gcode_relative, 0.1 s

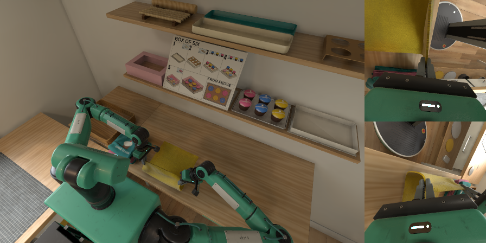R 345 -131 138, -22 52 -83, -45 70 56, 5. L 353 117 140, -16 -5 -99, -99 1 16, 3. Base. Camera -5 -329 1091, 58 32 -75, 48 -88 0

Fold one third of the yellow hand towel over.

T1 G91 G1 X2.2 Y1.1 Z-2.8 A-0.4 B0.4 C-0.5 S6.8
T2 G91 G1 X2.4 Y0.9 Z-1.7 A-0.1 B1.4 C0.0 S2.9
